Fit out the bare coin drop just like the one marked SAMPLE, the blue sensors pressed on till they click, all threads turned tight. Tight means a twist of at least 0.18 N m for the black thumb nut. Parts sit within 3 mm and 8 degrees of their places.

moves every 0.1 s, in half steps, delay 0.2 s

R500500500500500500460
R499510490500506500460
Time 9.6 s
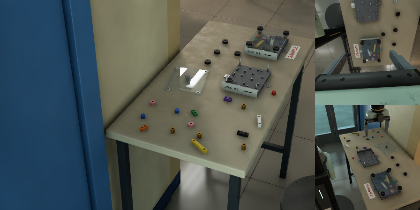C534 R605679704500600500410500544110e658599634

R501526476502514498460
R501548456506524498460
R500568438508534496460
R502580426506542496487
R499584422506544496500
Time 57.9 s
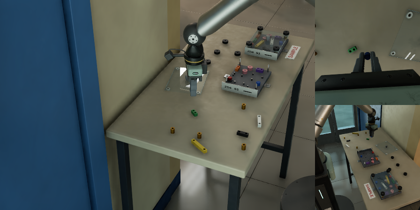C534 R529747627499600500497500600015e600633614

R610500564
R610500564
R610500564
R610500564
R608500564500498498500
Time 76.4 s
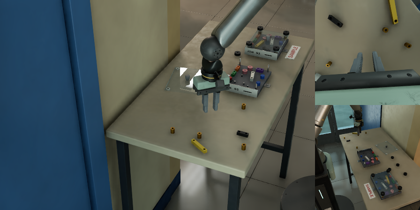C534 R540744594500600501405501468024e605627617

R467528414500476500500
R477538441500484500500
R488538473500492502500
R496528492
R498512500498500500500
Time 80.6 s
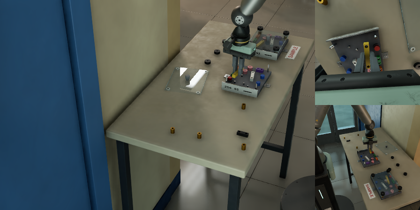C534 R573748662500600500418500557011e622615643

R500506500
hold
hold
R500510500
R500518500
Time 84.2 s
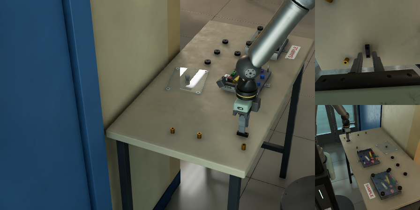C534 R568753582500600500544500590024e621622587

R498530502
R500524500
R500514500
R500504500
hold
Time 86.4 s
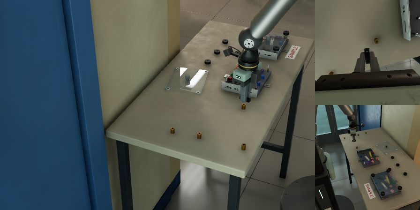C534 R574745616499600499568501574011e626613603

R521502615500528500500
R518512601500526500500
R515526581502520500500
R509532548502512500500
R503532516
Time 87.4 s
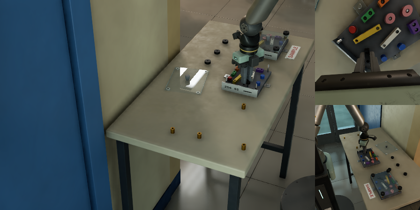C534 R580752653500600500588500548011e616617621

hold
R500508500
R500516500
R500520500
R500518500
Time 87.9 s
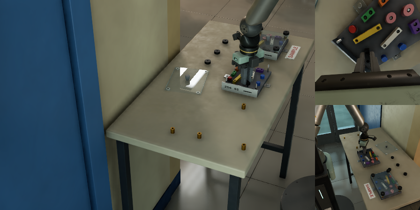C534 R580754653500600500588500548011e616617621

hold
R500502500
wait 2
R500500500500500500510
R500500500500500500506
hold
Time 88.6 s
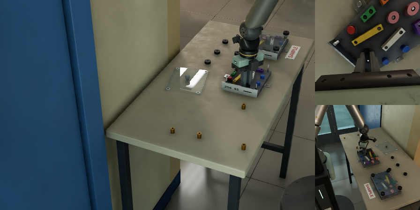C534 R580757653500600500588500548011e613619623

hold
R500488500
R500468500
R497452482500492500500
R489450449500474500500
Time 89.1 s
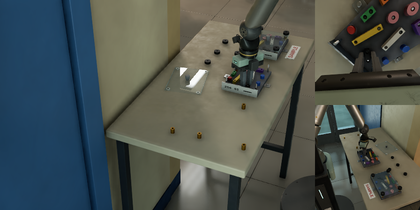C534 R580756653500600500588500548017e614619622

R483462417500458500509
R480482397500448500500
R480504397500446500500
R483522409500452500500
R486530435500466500500
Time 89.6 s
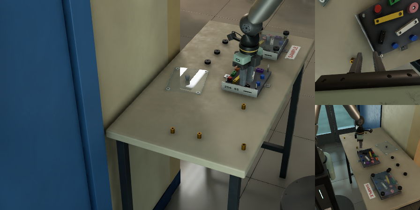C534 R577745637500600500570500571026e624612613

R492532466500484500500
R497526488500494500500
hold
R500502500
hold
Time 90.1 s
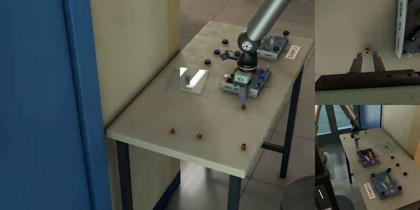C534 R574752622500600501549499587026e619616608

hold
R500516500
R500530500
R500532500
R500526500
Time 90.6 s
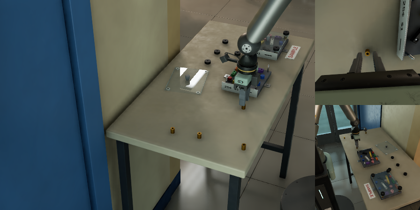C534 R574755622500600500549500587026e618617608

R500514500
hold
hold
R500500500500500500474
hold
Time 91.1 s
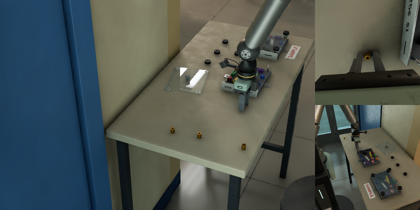C534 R574759622500600500549500587026e614620608

hold
hold
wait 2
R500474500
R502444506
R513416523
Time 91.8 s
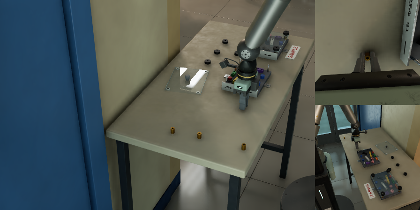C534 R574759622500600500549500587012e614620608

R525406545
R542434574500498500500
R556472599
R561492611500498498500
R563498612
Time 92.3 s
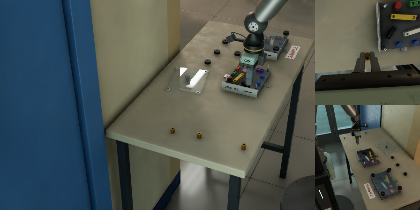C534 R581739635499600500548500588012e631608613

R563502612500498500500
R561502611500496500500
R558502603
R551504591
R536512564502498500500
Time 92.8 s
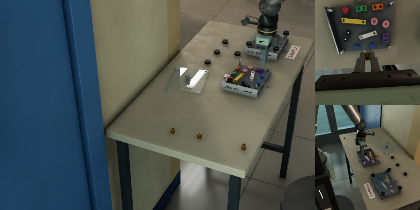C534 R597739663499600499546501589012e636606629

R520518537
R509512516
R502504504
hold
hold
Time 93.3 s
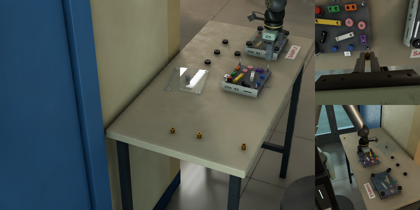C534 R606742678500600500545500589012e634607638

R500516500
R500532500
R500530500
R500522498
R500526498
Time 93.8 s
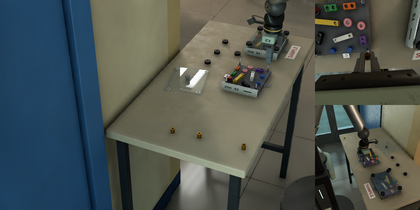C534 R606746678500600500545500589012e631609640

R500534500
R500536500
R500530500
R500518500
hold
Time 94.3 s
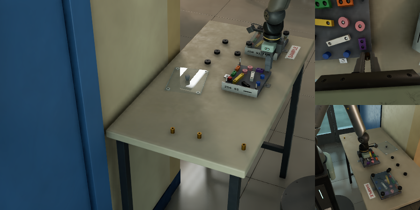C534 R606755678500600500545500589012e626613645

hold
R500502500500500498510
R500502500500500500507
R498500500
hold
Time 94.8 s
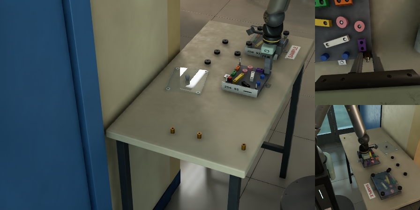C534 R606756678500600500545500589023e624615646

R500486500
R500464500
R497442490
R490426475
R481436447500502498507
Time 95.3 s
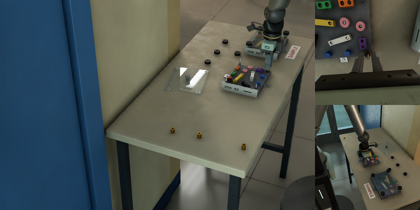C534 R606752678499600500545500589019e627612644

R471468414
R461494390500502500500
R459500384500502500500
R459500386500502500500
R461500388498502500500
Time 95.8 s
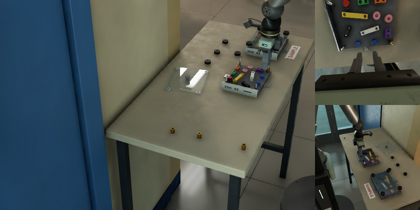C534 R598740656500600500546500589026e636605627

R461500386498502500500
R459500386500502500500
R459500386500502500500
R461500386498502500500
R461500386498502500500
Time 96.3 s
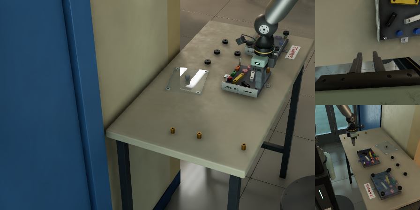C534 R588740628500600501548499588026e636606612

R459500386
R459500386500502502500
R461500386498504502500
R461502386498502500500
R459504388500502500500
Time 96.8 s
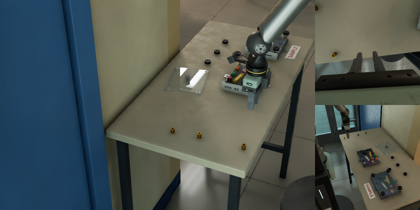C534 R575740592500600501550500587026e634611596

R464520402
R473546423
R483558453498502500500
R493548478
R498530496
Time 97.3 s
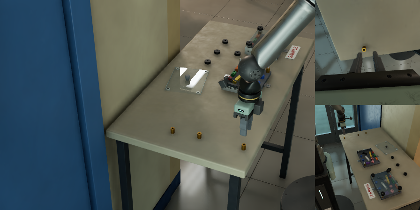C534 R567745567500600501551499586026e628621580

hold
R500502502
hold
hold
R500516502
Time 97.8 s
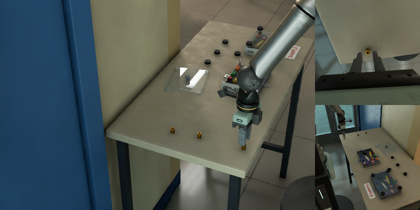C534 R566752565500600500552500585026e624626577

R500530502
R500532500
R500526500
R500516500
hold
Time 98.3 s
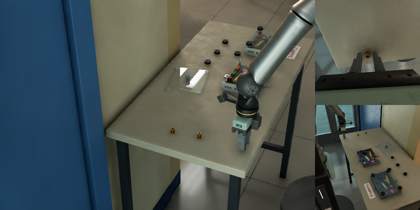C534 R566758565500600500552500585026e622629576

hold
R500500500500500500474
hold
hold
hold
hold
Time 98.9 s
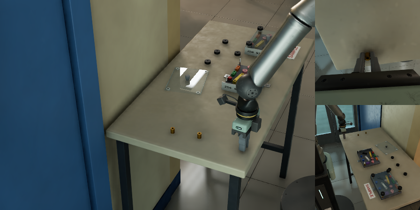C534 R566760565500600500552500585013e621630576

hold
R500476502
R500448506
R503422520500504500500
R504410540500510500500
R508432574500516500500
R510466604500522500500
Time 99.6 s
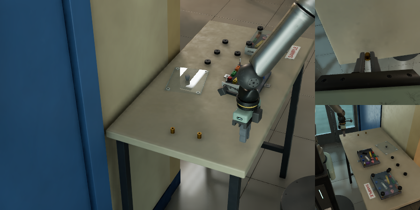C534 R566752566500600500552500585012e626623579

R511488618500526498500
R513496619502526498500
R513500619502526500500
R513502619500526500500
R513500619500526500500
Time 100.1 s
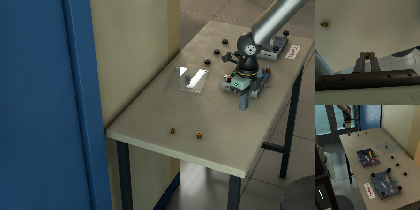C534 R569739595500600500570500572012e630614593

R513500621502526500500
R513500619502526500500
R513500619500528500500
R513500619500528500500
R513500619500526500500
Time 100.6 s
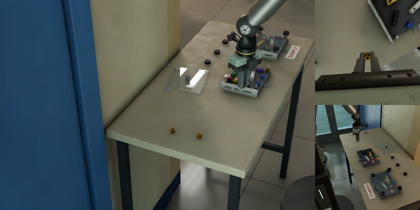C534 R573739628500600500586500552012e627612606

R511500620500526500500
R513500619502526500500
R513500619502526500500
R513500617500526500500
R510502610500524500500
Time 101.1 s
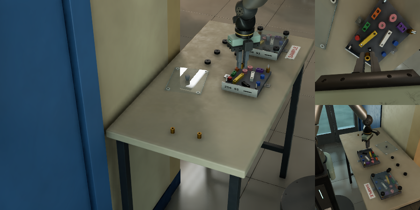C534 R576739659500600499595500530012e621614620

R510506594500520500500
R508512566502514500500
R504516536502508500500
R501512514
hold
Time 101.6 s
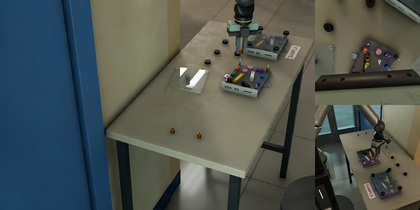C534 R580741689500600500600500507012e613620633

hold
hold
R500516500
R500530502
R500530502
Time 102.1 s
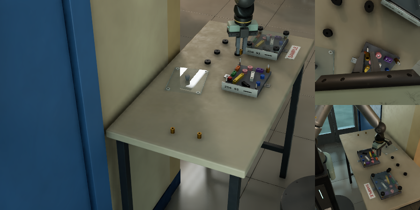C534 R580742691500600500600500506012e612621634

R500522500
R500528498
R500534500
R500534500
R500530500
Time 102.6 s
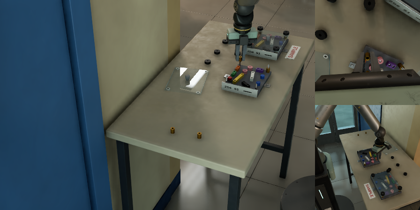C534 R580751691500600500600500506012e608625637

R500518500
hold
hold
R500502500500500500510
R500502500500500500507
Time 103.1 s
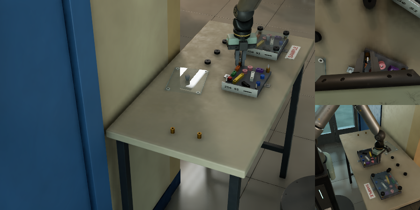C534 R580756691500600500600500506012e606628639

R500500500
hold
R500486498
R498464496
R486452473500502500507
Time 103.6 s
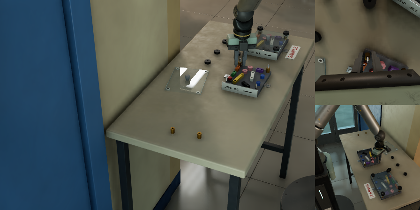C534 R580756691500600500600500506019e606628639

R472454436
R458468404500502500500
R454486393500504500500
R451498391
R451502389500504500500
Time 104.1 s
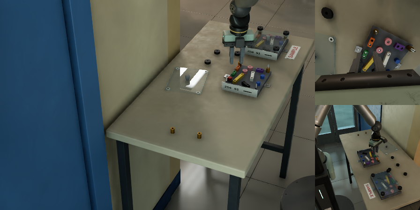C534 R572745675500600500600500504026e611622627

R451500389
R451500387498502500500
R453500389498504500500
R451500389500504500500
R451502389500502500500
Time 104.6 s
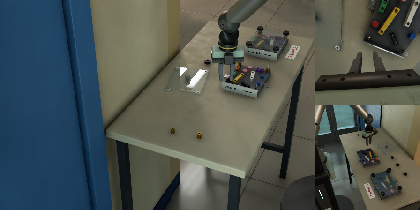C534 R560745647500600500600500501026e611623608

R451500389500502500500
R451500389500504500500
R451500389
R451500389498504500500
R451500389
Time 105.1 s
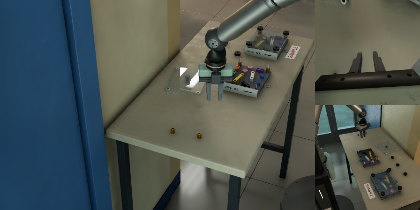C534 R545745612500600501600500498026e612629590

R454508395500502502500
R460518406500502502500
R472526432
R484534465498502500500
R493528488
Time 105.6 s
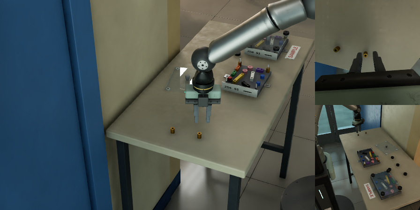C534 R533748584500600501600500495026e610640577

hold
R500502500
R500500500
hold
R500508500
R500522502
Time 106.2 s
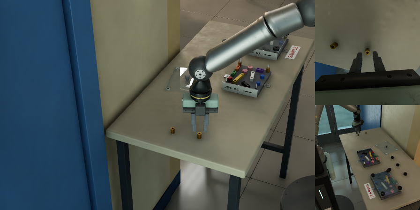C534 R531753581500600500600500494026e607645575

R500530502
R500530500
R500522500
R500510500
hold
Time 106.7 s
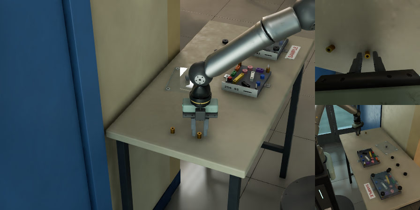C534 R532757581500600500600500494026e606648575

R500500500500500500474
hold
hold
hold
hold
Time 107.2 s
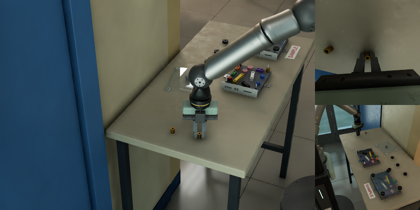C534 R531760581500600500600500494013e605649575

hold
R500478500
R500452504
R507424516500502500500
R514412533500506500500
R526430563500510500500
R535460590502514498500
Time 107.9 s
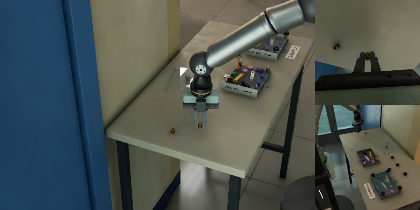C534 R532747583500600500600500493013e608642576

R542484604502516498500
R544496608500516500500
R544500608500516500500
R542500608500516500500
R542500608500518500500
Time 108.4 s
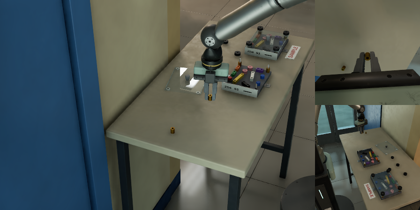C534 R543739610500600500598500479013e614629586

R542500606500518498500e496488536
R542500606502516498500
R542500606502516500500
R540502598500516500500
R535506582500512500500
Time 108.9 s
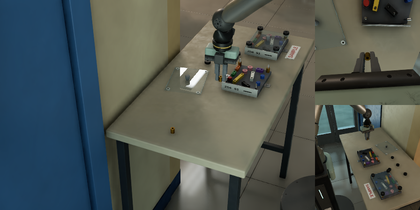C534 R555739640500600500593500463013e613624598

R523512555500508500500
R512516531500506500500
R505512514
R502504502
hold
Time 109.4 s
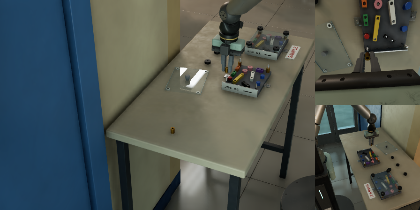C534 R562742656500600500589500455013e610624608

hold
R498516500
R500530500
R500530502
R500524500
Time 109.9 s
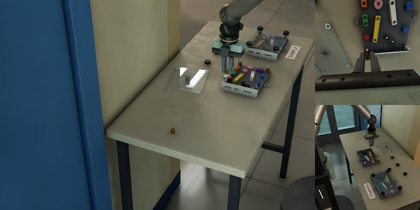C534 R562743656500600500589500455013e609625608

R498528498
R500534500
R500534500
R500530500
R500518500
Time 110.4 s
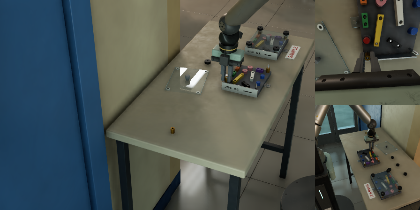C534 R562752656500600500589500455013e605629610

hold
hold
R500502500500500500510
R500502500500500500506
hold
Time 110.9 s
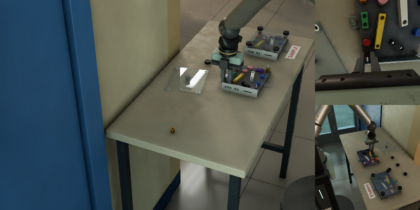C534 R562756656500600500589500455014e603631610

hold
R500496500
R500476500
R500452500
R498424498
R491410488500500500507
